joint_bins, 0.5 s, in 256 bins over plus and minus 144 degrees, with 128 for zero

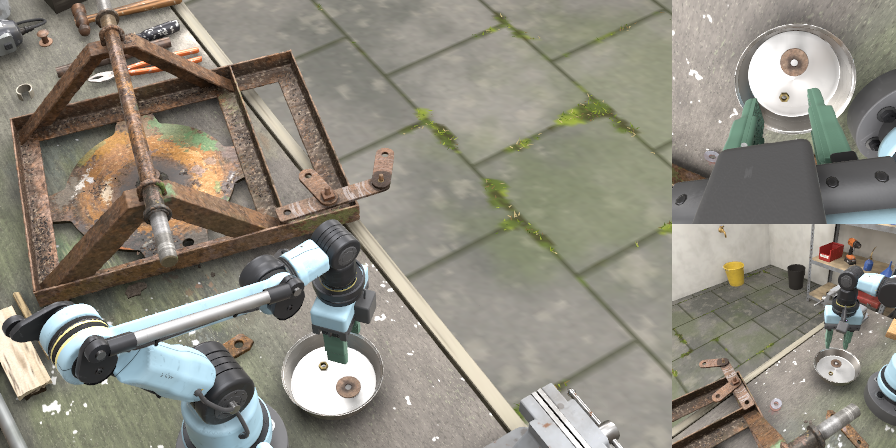R joints -7 -31 112 0 90 56, 200 23 116, 0 0 -100, -76 -65 0, 43. Camera -148 -683 1299, 29 58 -76, 86 -50 -6

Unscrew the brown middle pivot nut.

110 148 131 128 128 162 116
